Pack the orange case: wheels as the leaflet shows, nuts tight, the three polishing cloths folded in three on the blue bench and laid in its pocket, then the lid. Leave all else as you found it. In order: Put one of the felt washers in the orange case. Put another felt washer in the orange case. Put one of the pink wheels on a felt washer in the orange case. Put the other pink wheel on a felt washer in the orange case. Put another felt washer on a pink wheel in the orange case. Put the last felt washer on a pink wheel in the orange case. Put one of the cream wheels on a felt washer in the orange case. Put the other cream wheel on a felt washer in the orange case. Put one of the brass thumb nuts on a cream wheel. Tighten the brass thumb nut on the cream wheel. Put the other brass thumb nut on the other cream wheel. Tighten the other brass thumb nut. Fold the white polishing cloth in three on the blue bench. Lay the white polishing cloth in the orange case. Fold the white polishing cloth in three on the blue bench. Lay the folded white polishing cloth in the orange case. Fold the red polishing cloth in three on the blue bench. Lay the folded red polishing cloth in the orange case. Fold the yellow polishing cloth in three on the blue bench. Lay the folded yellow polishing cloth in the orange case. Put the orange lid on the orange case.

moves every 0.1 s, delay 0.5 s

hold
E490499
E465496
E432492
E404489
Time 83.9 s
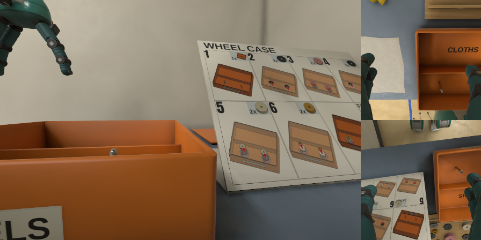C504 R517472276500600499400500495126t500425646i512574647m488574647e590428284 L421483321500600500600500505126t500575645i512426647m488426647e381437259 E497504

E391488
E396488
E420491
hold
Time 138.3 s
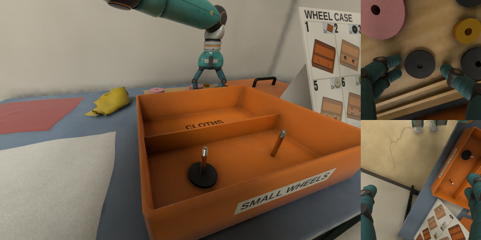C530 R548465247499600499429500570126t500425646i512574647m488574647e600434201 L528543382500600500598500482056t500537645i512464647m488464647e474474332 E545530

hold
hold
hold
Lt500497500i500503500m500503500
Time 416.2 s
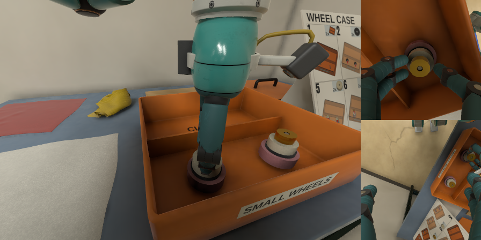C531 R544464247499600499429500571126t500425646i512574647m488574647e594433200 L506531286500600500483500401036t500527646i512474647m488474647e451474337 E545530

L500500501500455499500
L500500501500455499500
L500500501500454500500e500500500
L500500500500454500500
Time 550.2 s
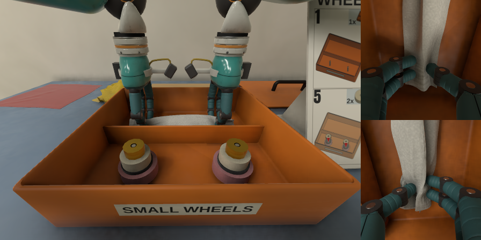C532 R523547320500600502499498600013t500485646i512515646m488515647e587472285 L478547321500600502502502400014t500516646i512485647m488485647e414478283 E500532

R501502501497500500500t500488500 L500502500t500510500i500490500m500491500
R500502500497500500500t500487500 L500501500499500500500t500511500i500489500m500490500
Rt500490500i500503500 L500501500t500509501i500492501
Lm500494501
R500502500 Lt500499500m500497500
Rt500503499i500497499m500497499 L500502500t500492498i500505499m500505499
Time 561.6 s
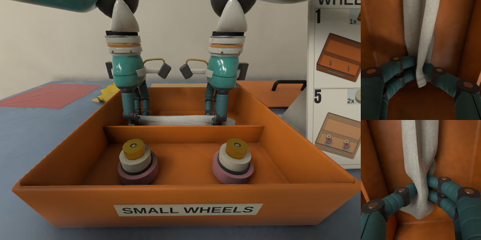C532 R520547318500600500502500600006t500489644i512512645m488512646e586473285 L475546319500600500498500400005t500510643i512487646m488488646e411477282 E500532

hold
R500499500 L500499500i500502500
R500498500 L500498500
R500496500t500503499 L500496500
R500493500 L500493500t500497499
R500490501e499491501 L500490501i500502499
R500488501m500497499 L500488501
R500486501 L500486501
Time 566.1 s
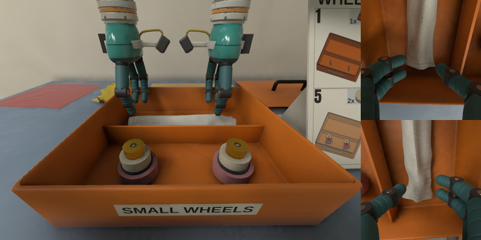C532 R520536320500600500502500600045t500468646i512531647m488531647e586467285 L475535320500600500498500400045t500532646i512469647m488470647e411471282 E500532

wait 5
R501500500t500505500i500495500m500494500 L501500500t500494500i500505500m500505500
L502500500
R502501499t500505500i500495500m500494500 L503501500t500494500i500505500m500505500
R502501498t500506500i500495500m500494500 L503501500t500494500i500505500m500505500
R503502498t500505500i500495500m500494500 L503502500t500494500i500505500m500505500
R503503499t500505500i500495500m500494500 L503503500t500494500i500505500m500505500
R503504499t500505500i500495500m500494500 L503504499t500494500i500505500m500505500
R503505498t500505500i500495500m500494500 L504505500t500494500i500505500m500505500
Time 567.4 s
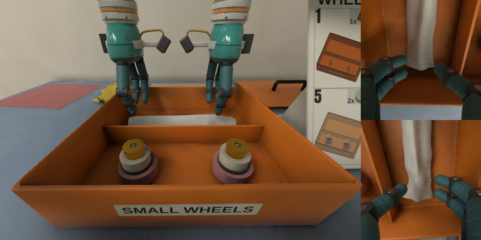C532 R520536320500600500502500600036t500473646i512527647m488526647e586467285 L475535320500600500498500400036t500526646i512473647m488474647e411472282 E500532

R503505498t500505500i500495500m500494500 L504506500t500494500i500505500m500505500
R502505499t500505500i500495500m500494500 L503506500t500494500i500505500m500505500
R502505499t500505500i500495500m500494500 L502504500t500495500i500505500m500505500
R501505499t500505500i500495500 L501504499i500505500m500506500
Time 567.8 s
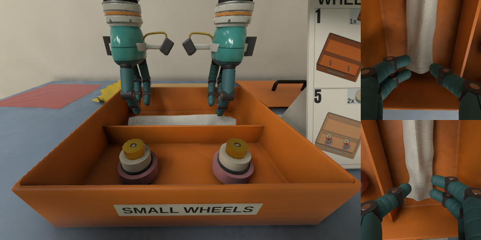C532 R522537319500600500502500600024t500479646i512521647m488519647e587468284 L477536320500600500498500400023t500520646i512479647m488479647e412472283 E500532

R501504499t500504500i500495500 L501504499i500505500m500505500
R501503499t500502499i500499499m500498499 L501503500t500498499i500501499m500502499
R501502500t500505498i500496499m500496498 L501502500t500495498i500503499m500503499
Rt500501500i500498500m500500499 L501502500t500501500i500502500m500501500
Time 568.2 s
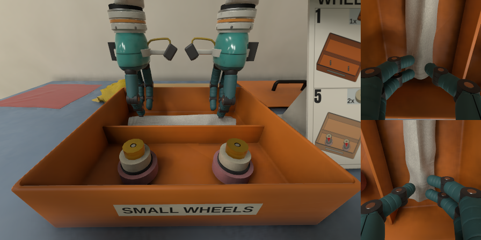C532 R523539318500600500502500600012t500485646i512515647m488512647e588469284 L478538320500600500498500400011t500513646i512484647m488485647e414474283 E500532

R500503500e499497501 L501503500t500501501
R500504500m500502501e499498501 L500504500
R500504500 L500505500t500501500
R500504500 L500504500
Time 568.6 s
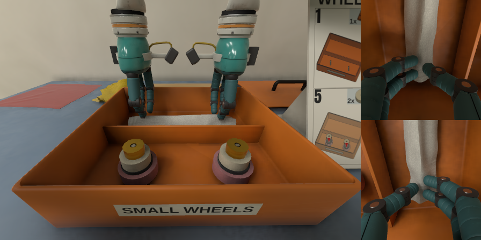C532 R523541318500600500502500600004t500489645i512512646m488509646e589470284 L479540320500600500498500400004t500510645i512488646m488489646e414474283 E500532

R500505500 L500504500
R500505500 L500504500
R500505500 L500505500
R500505500 L500505500
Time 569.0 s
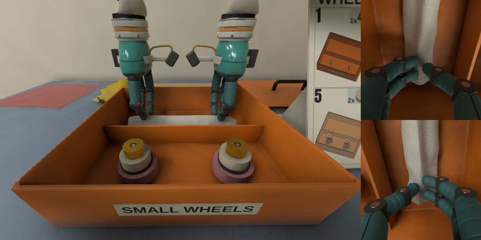C532 R523542318500600500502500600004t500489645i512510646m488510646e589469284 L479541320500600500498500400004t500511646i512490646m488490647e414475283 E500532

R500504500 L500504500
R500503500 L500503500
L500502500
hold
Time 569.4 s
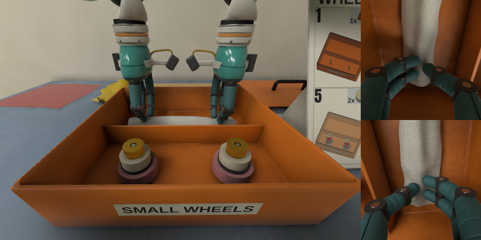C532 R523544318500600500502500600004t500489645i512510646m488510647e588470284 L479543320500600500498500400004t500511645i512490646m488490647e414476283 E500532

hold
R501502500
R501503500 L500502500
R500504500 L500504500
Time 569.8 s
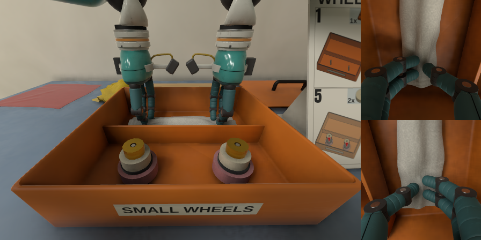C532 R523545318500600500502500600004t500489645i512510646m488510647e588471284 L479545320500600500498500400004t500511645i512490646m488490647e414477283 E500532

R500504500 L500504500
Ri500501501 L500503501
R501504500 L500502501
L500502500
L500503500
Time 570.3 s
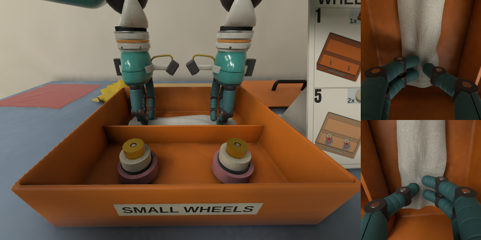C532 R523546318500600500502500600004t500489645i512509646m488510647e588471284 L479545319500600500498500400004t500511645i512490646m488490647e414477283 E500532

hold
hold
Ri500502501 Li500499501
Rm500501500
hold
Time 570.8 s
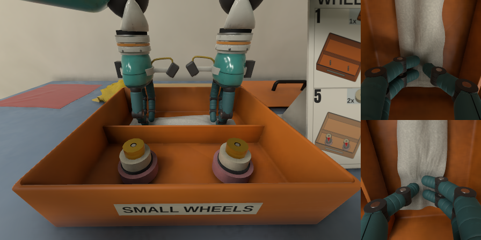C532 R523546318500600501502499600003t500489645i512509646m488510646e588472284 L479546320500600500498500400003t500511645i512490646m488490646e415478283 E500532

R501502500
Rt500499500m500501501 Li500499502
Ri500503501 L500502500m500499501
hold
Li500498501
Lt500500501
Lm500498501
Lm500498500
Rt500500501i500502502
hold
R501501500t500501500 L499501500i500498500
R501500500 L499499500t500500499
R500498500 L500497501
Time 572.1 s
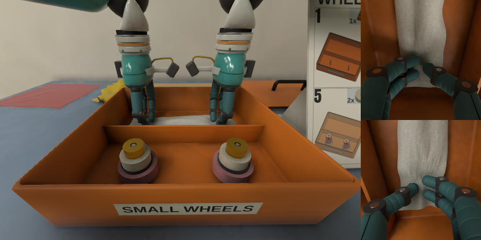C532 R523546318500600500502500600004t500488646i512510647m488510647e588472284 L479546320500600500498500400004t500511646i512490647m488490646e414478283 E500532

R500496500 L500495501
Ri500502500 Li500501500m500501500
Ri500500499m500499500
Ri500499499
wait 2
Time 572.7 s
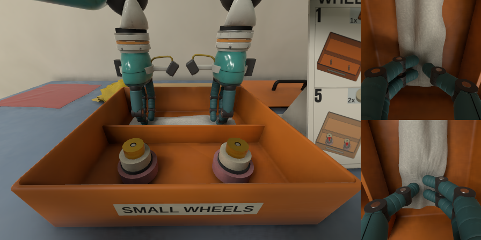C532 R523545318500600500502500600005t500489646i512511648m488511647e588471284 L479545320500600500498500400005t500511645i512489647m488489647e414477283 E500532

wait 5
R500497500t500492500i500507500m500508500 L500498499t500509500i500492499m500491500
R500493500t500484500i500515500m500516500 L500494499t500517500i500483499m500483500
R500492501t500483500i500516500m500517500 L498492500t500517500i500483500m500483500
R499494501 L497494500
R499495501 L497495500
R498496501 L497496501
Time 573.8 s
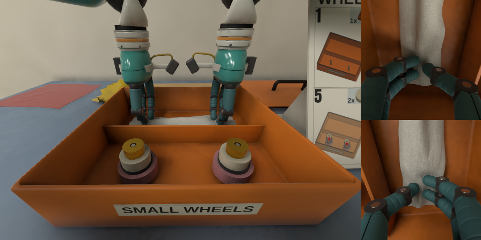C532 R523544318500600500502500600004t500489646i512511647m488510647e588471284 L479545320500600500498500400004t500511645i512490647m488490646e414477283 E500532

L497498501
R499499500 L498499500
L499500500
hold
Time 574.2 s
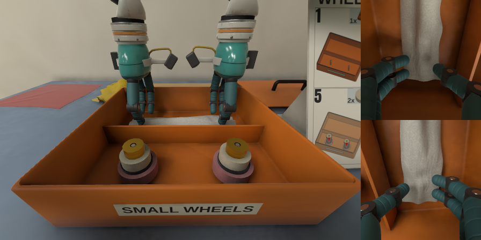C532 R523542318500600500502500600035t500473646i512525647m488525647e588469284 L478542319500600500498500400036t500527645i512474647m488474647e413475283 E500532

hold
L500500500
hold
hold
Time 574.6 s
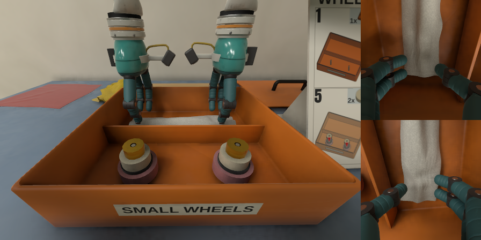C532 R523540319500600500502500600039t500471646i512527647m488528647e588469284 L477541320500600500498500400040t500529645i512472647m488472647e412475283 E500532

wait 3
R500503500 L500502500
R500506500 L500504499
R500507500501500500500 L500506498
R500508501 L500507498501501500500
R501508500501500500500 L500508498
R500508500 L499508499501500500500
R500507500501500500500 L500506500
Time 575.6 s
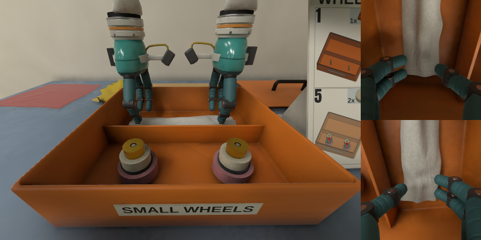C532 R522541319500600500502500600039t500471646i512528647m488528647e588470284 L477541320500600500498500400040t500529645i512472647m488472647e412475283 E500532

R500505500 L500504500
R500503500 L500503500
R500502500
hold
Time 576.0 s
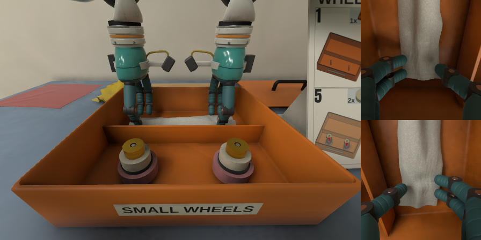C532 R523544319500600502502498600039t500471646i512528647m488528647e588471284 L477544319500600501497501400040t500529645i512472647m488472647e412477282 E500532

hold
Rt500505500i500495500m500495500 Lt500497500i500504500m500504500
Ri500494500m500494500 Lt500496500i500505500m500505500
Rt500505500i500494500 Lt500496500i500505500
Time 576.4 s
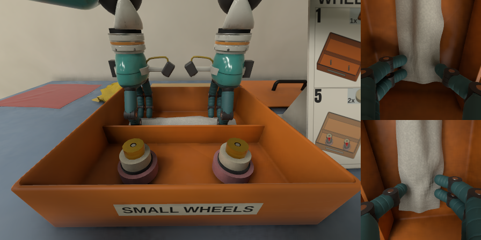C532 R522546319500600502502498600039t500471646i512528647m488528647e588472284 L477546319500600501498501400040t500529645i512472647m488472647e412477282 E500532

Rt500505500i500494500m500494500 Lt500496500i500505500m500505500
Rt500505500i500493500m500494500 Lt500496500i500505500m500505500
Rt500505500i500493500m500494500 Lt500496500i500505500m500505500
Rt500505500i500493499m500494499 Lt500496500i500505500m500505500
Rt500505500i500493499m500494499 Lt500496500i500505500m500505500
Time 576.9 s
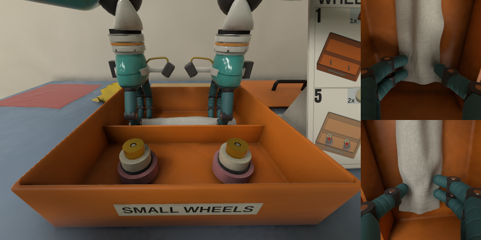C532 R522547319500600502502498600033t500474646i512525647m488525647e588472284 L477546319500600501498501400035t500527645i512475647m488474647e412477282 E500532

Rt500505500i500493500m500494500 Lt500496500i500505500m500505500
Rt500506500i500494500m500495500 Lt500496500i500505500m500505500
Rt500506500i500494500m500495500 Lt500496500i500505500m500505500
Rt500506499i500493499m500494499 Lt500496501i500505500m500505500
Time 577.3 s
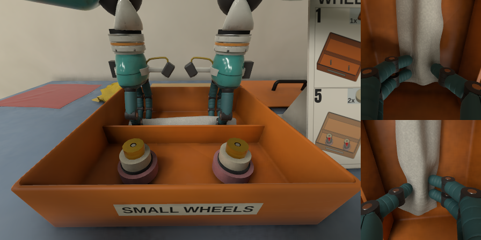C532 R522547319500600502502498600020t500481646i512517647m488518647e588472284 L477546319500600501498501400024t500522645i512481647m488481647e412477282 E500532

Rt500506499i500493499m500493499 Lt500496501i500506500m500505500
Rt500507499i500492499m500493499 Lt500495500i500506500m500505500
Rt500501499i500492499m500493499 Lt500494500i500506500m500505500
Rt500501499i500497498m500492499 Lt500494500i500507500m500505500
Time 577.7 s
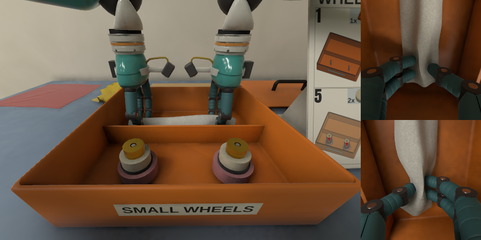C532 R522546319500600502502498600010t500485646i512511647m488513647e588472284 L477546319500600501498501400015t500518645i512486647m488485647e412477282 E500532

Ri500497498m500492499 Lt500494500i500507499m500506500
Rm500492499 Lt500493499i500508499m500507499
Rt500505498i500493498m500495497 Lt500498499i500504498m500508499
Rt500509497i500491497m500493496 Lt500493497i500507497m500506497
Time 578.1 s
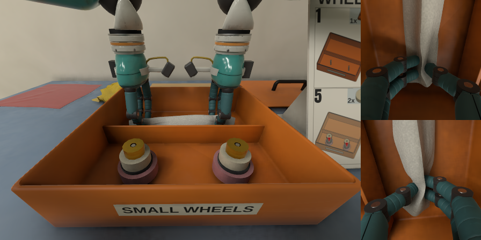C532 R522546319500600502502498600003t500489647i512508648m488510648e588472284 L477546319500600501498501400004t500513646i512491647m488491647e412477282 E500532

Rt500511496i500490496m500492495 Lt500489495i500510495m500509496
Ri500490496 Lt500487494i500511495m500510495
Lt500487495
hold
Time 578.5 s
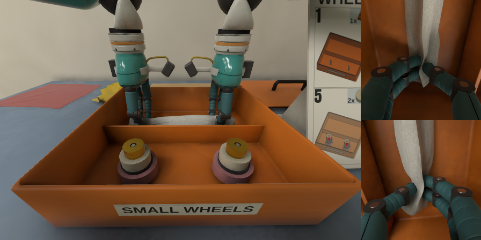C532 R523546319500600502502498600004t500487646i512507648m488507649e588472284 L477545319500600502498502400001t500511647i512493649m488492648e412477282 E500532

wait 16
R500500500t500511495i500489495m500491496 L500500499t500486494i500512495m500511495
R500498500t500512495 L500499500i500513495
R500495501 L500496500
R500492501 L500493501
R500489501501500500500 L500489501
R500487501 L500487501
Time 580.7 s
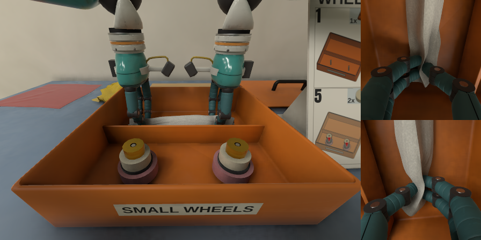C532 R522546319500600502502498600002t500488646i512506648m488507647e588472284 L477545319500600502498502400000t500510647i512494648m488493648e412477282 E500532

R500484502 L500484501
R500481502 L500481502
R500479501e500486499 L500479502
R500478500e500485499 L500478500
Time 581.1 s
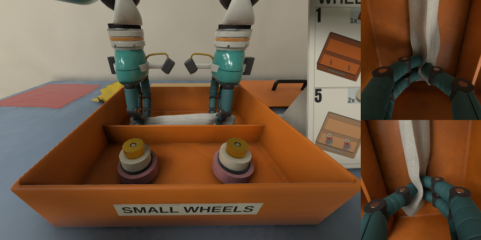C532 R522544319500600502502498600000t500488646i512505647m488506647e588471284 L477544319500600501498501400000t500509647i512495648m488495647e412476282 E500532

R500477500 L500478500
R500478499 L500479500
R500478500 L500478500
R500479500 L500478500
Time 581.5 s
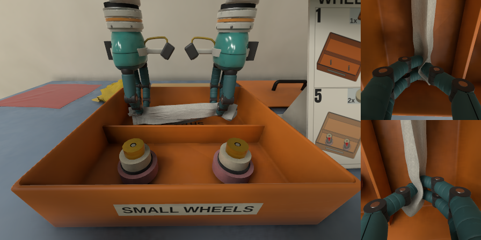C532 R522537320500600503502497600000t500488646i512505647m488506647e588468284 L477536320500600502497502400000t500509647i512495648m488495647e412472282 E500532

R500480500 L500480499
R500483500 L500482500
R500487500 L500487500
R500490500 L500491500
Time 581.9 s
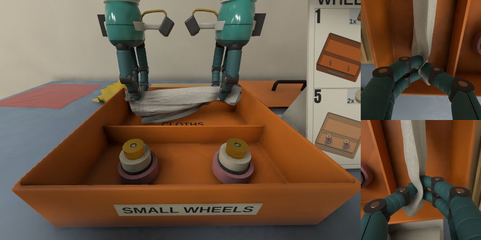C532 R522527320500600503502497600000t500488646i512505647m488506647e589462284 L477527320500600501498501400000t500509647i512495648m488495647e412468282 E500532

R500493500 L499494500
R500496500 L499496500
L500498500
hold
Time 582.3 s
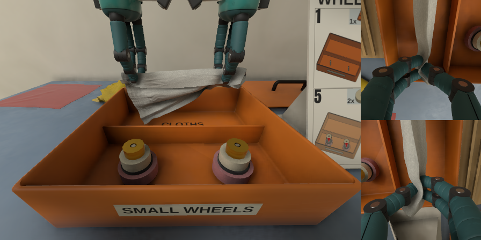C532 R522519320500600503502497600000t500488646i512505647m488506647e589458283 L477518320500600501498501400000t500509647i512495648m488495647e412463282 E500532

hold
hold
hold
hold
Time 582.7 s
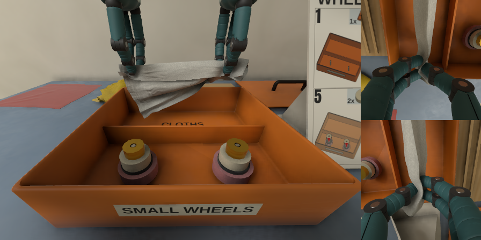C532 R522515320500600503502497600000t500488646i512505647m488506647e589456283 L477515320500600501498501400000t500509647i512495648m488495647e412461282 E500532

R500496500 L500497500
R500491500 L500492500
R500486500 L500486500
R500484499 L500483500
R500481499 L500480500
R501478500e498486498 L500479500
R500478500 L500479500
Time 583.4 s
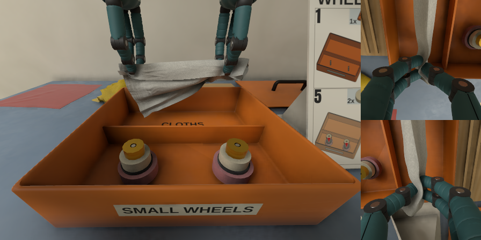C532 R522514320500600503502497600000t500488646i512505647m488506647e588455283 L477513320500600501498501400000t500509647i512495648m488495647e412460282 E500532

R500480500 L499480500
R500484499499499500500 L500483500
R500488500 L500487500
R500493500 L500493500
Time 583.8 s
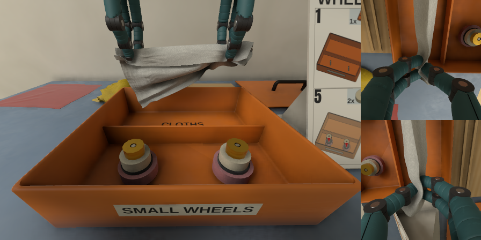C532 R522508320500600503502497600000t500488646i512505647m488506647e588453283 L477507320500600501498501400000t500509647i512495648m488495647e413457282 E500532

R500496500 L500496500
R500498500 L500498500
hold
hold
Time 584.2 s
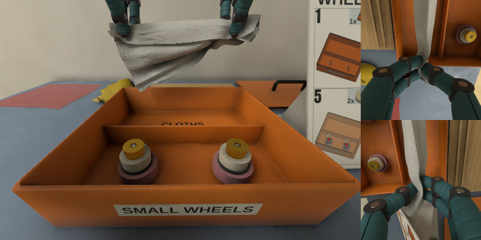C532 R523498320500600503502497600000t500488646i512505647m488506647e587447282 L477497320500600501498501400000t500509647i512495648m488495647e414453282 E500532

hold
hold
B500501500
B498503500
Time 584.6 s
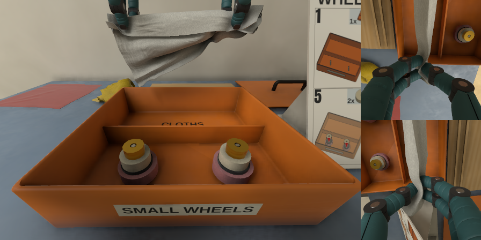C532 R523496320500600503502497600000t500488646i512505647m488506647e587447282 L477496320500600502498502400000t500509647i512495648m488495647e414452282 E500532

B496506500
B494510500
B492514500
B491517500
B489520501
B487523501
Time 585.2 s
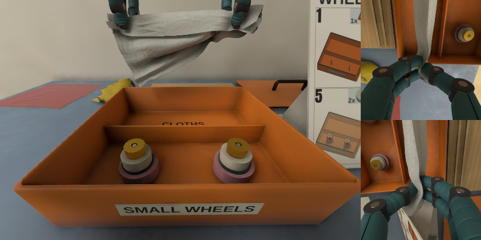C532 R522497319500600502502498600000t500488646i512505647m488506647e586447281 L476496319500600501498501400000t500509647i512495648m488495647e413452281 E500532

B486525500
B484527500
B483530501
B482532501
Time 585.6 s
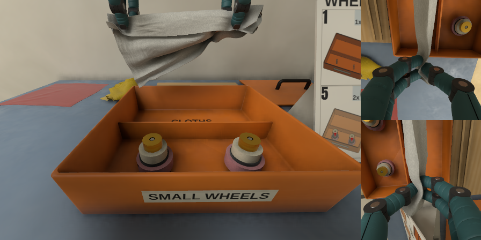C532 R521495318500600502504497600000t500488646i512505647m488506647e586445280 L475494319500600501496501400000t500509647i512495648m488495647e412450283 E500532

B481534501
B480536500
B479537500
B478537501
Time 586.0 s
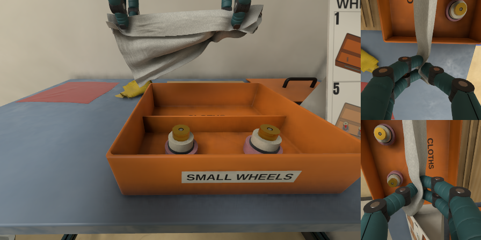C532 R521495320500600502502498600000t500488646i512505647m488506647e587446282 L475495320500600501497501400000t500509647i512495648m488495647e414451283 E500532

B478538501
B479538501
B479538501
B478538501
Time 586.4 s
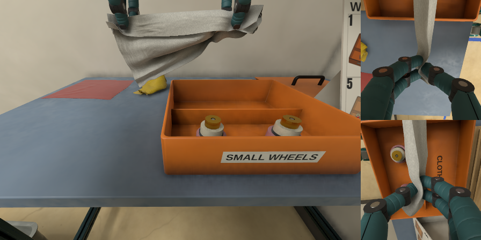C532 R520494319500600502503498600000t500488646i512505647m488506647e586444281 L474493320500600501496501400000t500509647i512495648m488495647e413449283 E500532

B479538500
B479537500
B480535501
B481533501
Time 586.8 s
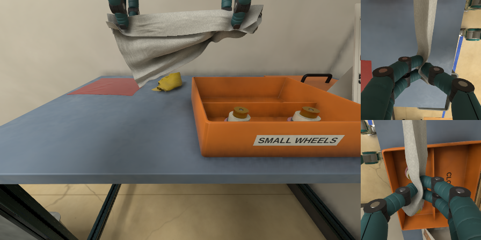C532 R519494319500600502503497600000t500488646i512505647m488506647e583444281 L473493320500600501497501400000t500509647i512495648m488495647e410449282 E500532

B482531500
B483530500
B485528501
B486525501
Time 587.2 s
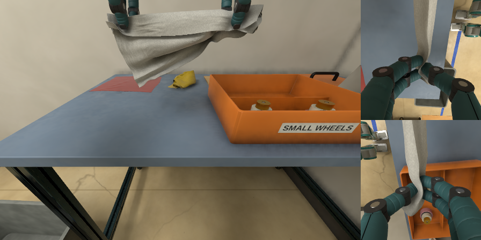C532 R517493318500600503502497600000t500488646i512505647m488506647e582444280 L471493318500600502497502400000t500509647i512495648m488495647e409449280 E500532

B487522500
B489519500
B491516500
B493513500
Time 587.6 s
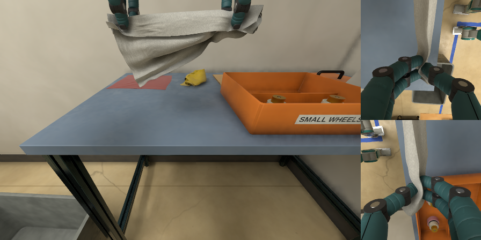C532 R521498320500600503502497600000t500488646i512505647m488506647e587449283 L476498321500600502497502400000t500509647i512495648m488495647e414454283 E500532

B495509500
B497506501
hold
hold
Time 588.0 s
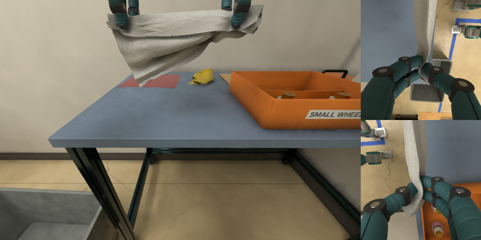C533 R521495318500600503502497600000t500488646i512505647m488506647e586445280 L475494318500600502497502400000t500509647i512495648m488495647e413450281 E500532

hold
hold
hold
hold
